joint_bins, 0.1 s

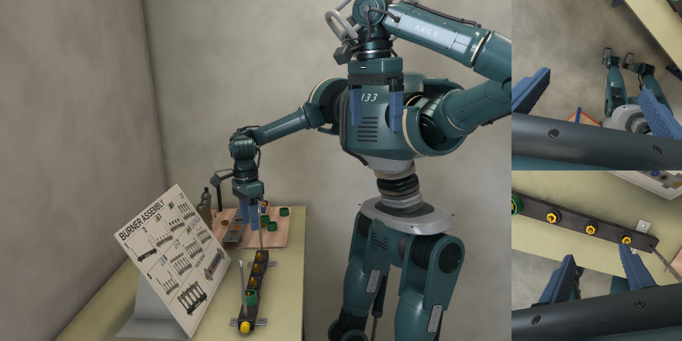R joints 67 31 -75 107 -108 98 71, 417 -94 172, 0 1 -100, 1 -100 -1, 54. L joints 146 71 -103 119 127 -115 54, 290 308 475, 0 0 -100, 0 -100 0, 110. Torso joints 478. Base. Camera 842 1045 615, -36 -90 -24, -92 39 -8

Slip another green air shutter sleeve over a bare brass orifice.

127 143 132 142 133 130 132 126 128 128 128 128 128 128 128 255 128 128 128 128
